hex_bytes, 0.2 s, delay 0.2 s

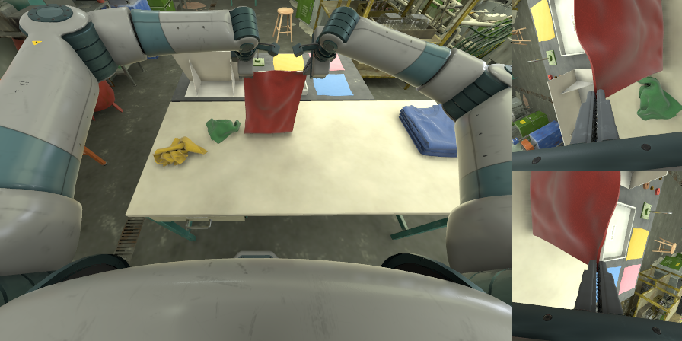R 200 363 684, 0 73 69, 0 -69 73, 3. L -32 362 683, -1 73 68, 0 68 -73, 3. Base. Head 0 58. Camera 1556, 0 85 53, 100 0 0

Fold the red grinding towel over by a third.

80A6767F785D803801F5780A9928017A8802800F7E800800800800800
